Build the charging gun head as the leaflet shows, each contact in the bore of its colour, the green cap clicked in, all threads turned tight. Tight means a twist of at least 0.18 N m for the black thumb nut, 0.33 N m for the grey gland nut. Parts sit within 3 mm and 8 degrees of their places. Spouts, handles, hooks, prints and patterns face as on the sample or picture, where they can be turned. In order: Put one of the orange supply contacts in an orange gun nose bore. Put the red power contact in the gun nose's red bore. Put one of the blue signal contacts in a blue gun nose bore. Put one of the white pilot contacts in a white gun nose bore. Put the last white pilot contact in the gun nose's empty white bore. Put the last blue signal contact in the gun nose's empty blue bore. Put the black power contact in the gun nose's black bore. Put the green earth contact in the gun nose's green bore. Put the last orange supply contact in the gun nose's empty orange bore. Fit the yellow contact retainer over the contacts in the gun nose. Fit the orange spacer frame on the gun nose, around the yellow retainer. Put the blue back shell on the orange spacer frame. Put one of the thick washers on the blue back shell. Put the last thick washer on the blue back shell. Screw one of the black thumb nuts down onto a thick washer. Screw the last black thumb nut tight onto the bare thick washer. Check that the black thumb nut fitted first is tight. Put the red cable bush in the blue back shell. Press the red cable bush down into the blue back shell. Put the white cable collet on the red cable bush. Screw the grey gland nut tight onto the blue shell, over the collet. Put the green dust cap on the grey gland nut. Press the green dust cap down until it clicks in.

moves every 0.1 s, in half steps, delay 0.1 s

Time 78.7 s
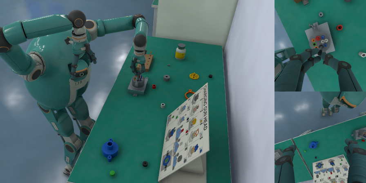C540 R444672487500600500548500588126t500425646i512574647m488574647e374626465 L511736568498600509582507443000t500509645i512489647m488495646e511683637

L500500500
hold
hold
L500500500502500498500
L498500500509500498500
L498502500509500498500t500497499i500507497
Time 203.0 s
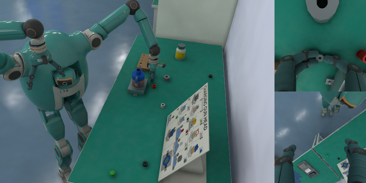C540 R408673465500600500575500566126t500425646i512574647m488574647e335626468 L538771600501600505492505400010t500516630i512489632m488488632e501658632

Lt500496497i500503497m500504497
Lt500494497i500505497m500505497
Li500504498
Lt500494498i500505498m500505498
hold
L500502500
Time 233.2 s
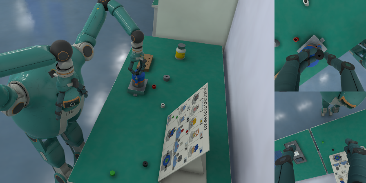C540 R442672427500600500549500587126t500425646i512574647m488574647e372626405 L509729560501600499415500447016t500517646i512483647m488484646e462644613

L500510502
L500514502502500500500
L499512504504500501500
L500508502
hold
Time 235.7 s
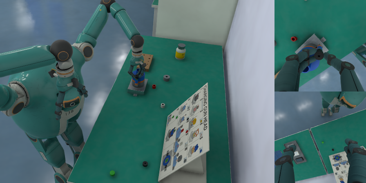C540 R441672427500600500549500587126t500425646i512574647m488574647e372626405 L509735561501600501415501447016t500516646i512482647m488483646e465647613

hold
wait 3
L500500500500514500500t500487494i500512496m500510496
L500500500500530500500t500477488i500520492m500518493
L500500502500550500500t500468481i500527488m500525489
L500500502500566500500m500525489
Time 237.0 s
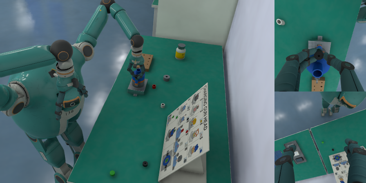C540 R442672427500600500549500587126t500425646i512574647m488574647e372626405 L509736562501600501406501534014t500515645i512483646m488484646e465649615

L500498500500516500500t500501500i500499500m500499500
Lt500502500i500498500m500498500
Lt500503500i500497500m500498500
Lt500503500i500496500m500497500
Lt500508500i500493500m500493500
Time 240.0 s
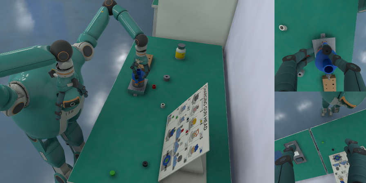C540 R441673427500600500549500587126t500425646i512574647m488574647e372626405 L516735563501600501408501540037t500530647i512476647m488475646e469653615

L526500480t500495499
L516500468t500495499
L503500464
L486502465
L474502473
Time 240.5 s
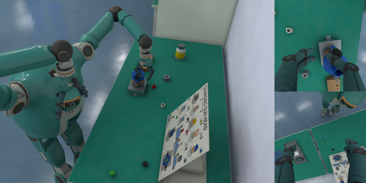C540 R442673427500600500549500587126t500425646i512574647m488574647e372626405 L519735555501600501408501540030t500522645i512476647m488475646e477664616

L468502486
L465502500t500503501
L469502513t500504501
L475500524t500506501
L488500532t500506501
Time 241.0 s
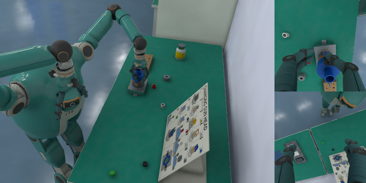C540 R441673427500600500549500587126t500425646i512574647m488574647e372626405 L511735555501600501408501540031t500523645i512476647m488475646e472657616

L501500537t500505501
L512502533
L520500526
L514500515t500499500
Lt500498500
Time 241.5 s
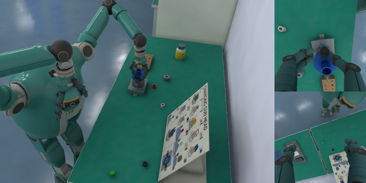C540 R442673427500600500549500587126t500425646i512574647m488574647e372626405 L513735563501600501408501540036t500528646i512476647m488475646e467651615

Lt500497500
hold
L504500501t500497499
L514500501t500497499
L527500499
L530500489t500497499
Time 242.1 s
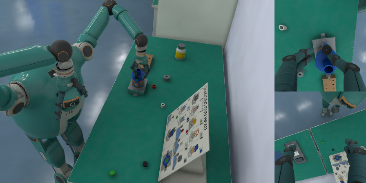C540 R441672427500600500549500587126t500425646i512574647m488574647e372626405 L516735563501600501408501540035t500528646i512476647m488475646e469653615

L526500478t500496499
L516500468
L503500462t500497499
L488502465
L476502475t500501500
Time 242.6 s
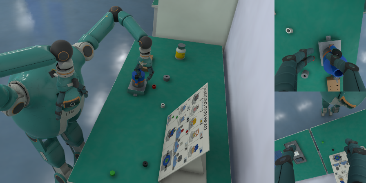C540 R442673427500600500549500587126t500425646i512574647m488574647e372626405 L519735556501600501409501540029t500522644i512476647m488475646e477664616

L468502488t500502501
L465500500t500503501
L469502513t500505502
L475502524t500507502
L486500530t500507502
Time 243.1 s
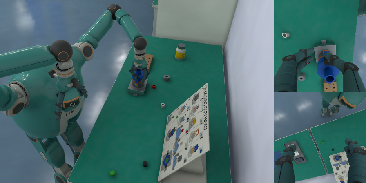C540 R441673427500600500549500587126t500425646i512574647m488574647e372626405 L511736556501600501408501540032t500525645i512476647m488475646e472657616

L501502537t500506501
L514502533
L522500526
L526500513t500499500
L530500503t500497500
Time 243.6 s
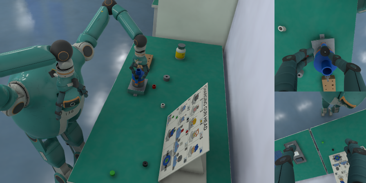C540 R442673427500600500549500587126t500425646i512574647m488574647e372626405 L515736563501600501408501540037t500530646i512476647m488475646e468652615

L530500491t500496499
L526500480t500495499
L516500468t500494499
L503500460t500495499
L486502463
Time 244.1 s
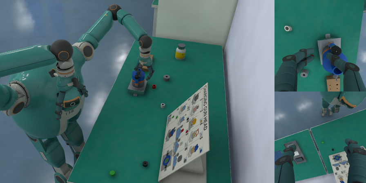C540 R442672427500600500549500587126t500425646i512574647m488574647e372626405 L520736558501600501409501540030t500523645i512476647m488475646e476663616

L475502471
L468502486t500502501
L465502500t500503501
L469500513t500504501
L475500524t500506501
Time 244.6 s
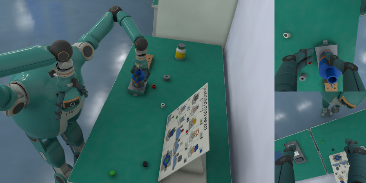C540 R442673427500600500549500587126t500425646i512574647m488574647e372626405 L513736555501600501408501540029t500522645i512476647m488475646e474659616

L486500532
L497500536500498500500t500504501
L499500526500494500500
L494500513500482500500
L491500502500446500500t500499500
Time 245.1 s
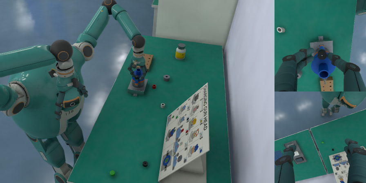C540 R442672427500600500549500587126t500425646i512574647m488574647e372626405 L510736561501600501406501534035t500528646i512476647m488475646e466650615

L494500501500412500500
L498500500500396500500t500498499
L500500500500398500500t500495499i500505499m500504500e499494496
L500500500500422500500t500494500i500506500
L500500500500450500500t500495500m500504500
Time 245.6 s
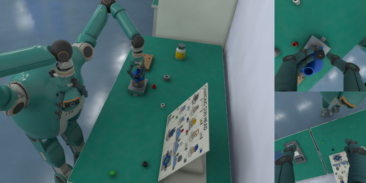C540 R442673427500600500549500587126t500425646i512574647m488574647e372627404 L509736561501600501413501450026t500523645i512480647m488478646e466647613

L498500500500474500500t500495500i500505500m500505500
L500500500500490500500t500495500i500505500
Lt500495500i500505500m500504500
Lt500501500i500505500m500505500
Lt500501500i500501500
Lm500505500
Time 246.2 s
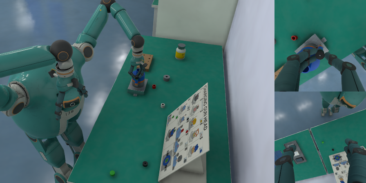C540 R442672427500600500549500587126t500425646i512574647m488574647e372627404 L509736561501600501417501444019t500521646i512485647m488484647e466647613

Lt500491497i500506498m500503499
Lt500479491i500515494m500511495
L498500500500502500500t500473488i500519492m500516493
L498500500500514500500m500516493
L500500500500528500500i500519492m500517493
L500500500500548500500i500520491m500518492
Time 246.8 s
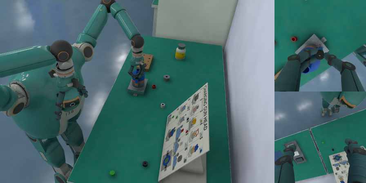C540 R442672427500600500549500587126t500425646i512574647m488574647e372627404 L509736561501600501412501453014t500517645i512486646m488485646e466647613

L500500500500564500500t500476488
L500500502500570500500t500475488
L500500502500572500500t500475487i500521490m500519491
L500500500500572500500t500474487
L500500500500572502500t500474486i500522490m500520491
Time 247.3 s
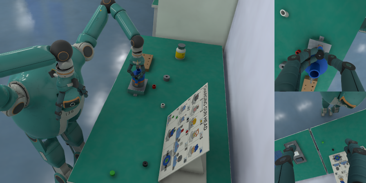C540 R442672427500600500549500587126t500425646i512574647m488574647e372627404 L509736561501600501402501520013t500517645i512486646m488486646e465649614

L500500500500572502500t500473486
L500500500500574500500
L500500500500574500500
L500500500500572500500
L500500500500572500500
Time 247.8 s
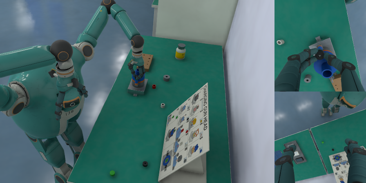C540 R442672427500600500549500587126t500425646i512574647m488574647e372627404 L509736561501600501432500573013t500516645i512486646m488486646e466650615

L500500500502572500500t500479491i500517493m500515494
L500500500502572500500t500493497i500506498m500505498
L500498500500568500500t500501500i500499500m500499500
L500496500t500502500i500498500m500498500
L500494500500498500500t500502500i500497500m500497500
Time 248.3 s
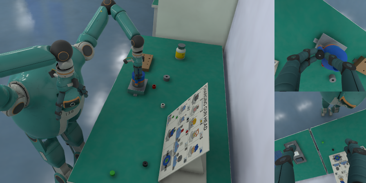C540 R442673427500600500549500587126t500425646i512574647m488574647e372627404 L509736561501600501481500598018t500519645i512483647m488484646e466651616

L498494500500454500500t500503500i500497500m500496500
L498494500500420500500t500507500i500492500m500493500
L500498500500404500500t500505500
L500498500500402500500
L500500500500402500500
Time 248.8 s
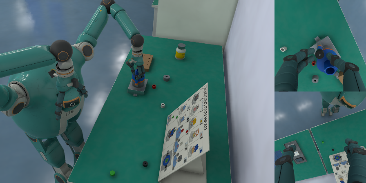C540 R442672427500600500549500587126t500425646i512574647m488574647e372627404 L509735561501600501424500565032t500525646i512476647m488476646e465649615

L500500498500402500500
L500500498500404500500
L500500500500402500500
L500502500500402500500
L500504500500406500500t500496500i500505500m500504500
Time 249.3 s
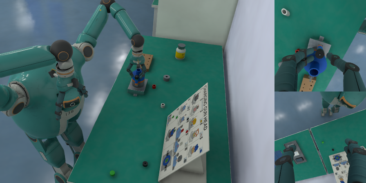C540 R442672427500600500549500587126t500425646i512574647m488574647e372627405 L509735561501600501402501479033t500525645i512475647m488476646e465647613

L500504500500428498500t500495500i500506500e500496498
L500506500500452498500t500495500m500504500
L500506500498476500500t500495500i500506500m500504500
Lt500495500i500506500m500504500
L500500500500498500500t500495500i500506500m500504500
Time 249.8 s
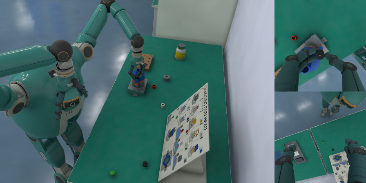C540 R442673427500600500549500587126t500425646i512574647m488574647e372626405 L509736561501600501418501443020t500519646i512483647m488481646e465646613

Lt500501500i500506500m500505500
Li500501499m500505500
L500500500t500501499m500505500
L498500500500502500500m500505500
L498500500500512500500t500493498i500507498m500504499
L498500500500528500500t500483494i500515495m500512495
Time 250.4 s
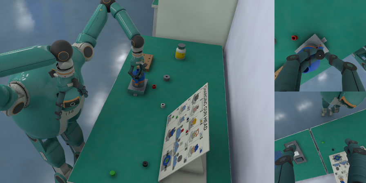C540 R442673427500600500549500587126t500425646i512574647m488574647e372626405 L509736561501600501416502446017t500519645i512484647m488486647e465646613

L500500500500548500500t500475488i500522491m500518491
L500500500500564500500t500475488i500522491m500519491
L500498500500572500500t500475487i500522490m500519491
L500498500500574500500t500473486i500524489m500521490
L500498500500574500500t500470483i500527487m500523488
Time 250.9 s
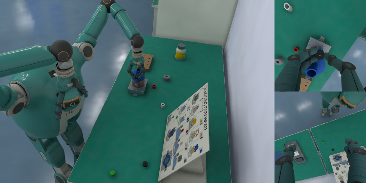C540 R442672427500600500549500587126t500425646i512574647m488574647e372626405 L509736561501600501400501506013t500516645i512486647m488488646e465648614

L500498500500570500500
L500498500502554500500
L500498498502536500500
L500498498500528500500
L500498500500526500500
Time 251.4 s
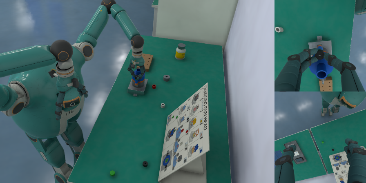C540 R442672427500600500549500587126t500425646i512574647m488574647e372626405 L509736561501600501409501543012t500516645i512486647m488488646e466650615

L498498500500526500500
L498498498500526502500
L500500500500496500500
hold
Li500527486m500522489
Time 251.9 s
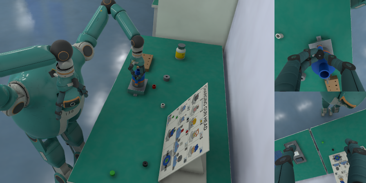C540 R441672427500600500549500587126t500425646i512574647m488574647e372626405 L509736561502600501413501549012t500516644i512486647m488488646e466650615

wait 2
Lt500476488i500522490m500518492
Lt500490496i500509497m500507497
Lt500501500i500499500m500499500
Lt500502500i500498500m500498500
Lt500503500i500497500m500497500
Lt500503500i500497500m500496500
Lt500507500i500492500m500491500
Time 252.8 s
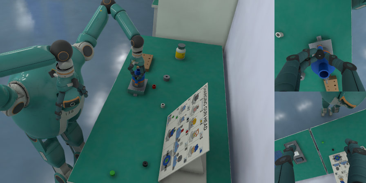C540 R442673427500600500549500587126t500425646i512574647m488574647e372626405 L509736562502600501413501549019t500520645i512482647m488485646e466650615

Lt500505500i500492499m500490500
Lt500503500i500495499m500493500
Li500499500m500497501
hold
Lm500501500
Lt500500501m500501500
hold
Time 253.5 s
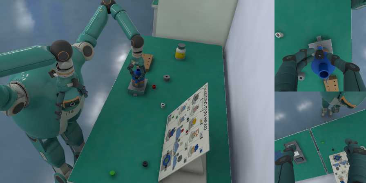C540 R442672427500600500549500587126t500425646i512574647m488574647e372626405 L509736561502600501413501549031t500525646i512477647m488476647e466650615

hold
L500484500
L501464496
L501442482500494500500
L502434466500488500500i500499500m500499500
L503460450500488502500
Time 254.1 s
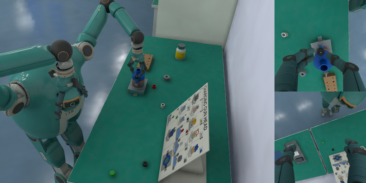C540 R441672427500600500549500587126t500425646i512574647m488574647e372626405 L509725558502600501411501545031t500525646i512477647m488476647e465649615

L503494440500488502500
L504512436500486502500
L506514424500484500500e619660471
L506516410500484500500e614638433
L505518397502482500500e600590409
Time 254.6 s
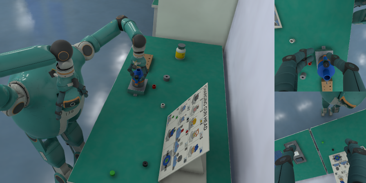C540 R442673427500600500549500587126t500425646i512574647m488574647e372627405 L511727538501600501406500533032t500525646i512476647m488476647e492682609

L503518393502480500500e581542403
L503522393500480500500e567522400
L505518393498480500500e554510402
L505518393498480500500e545512400
L505520393500480500500e537506399
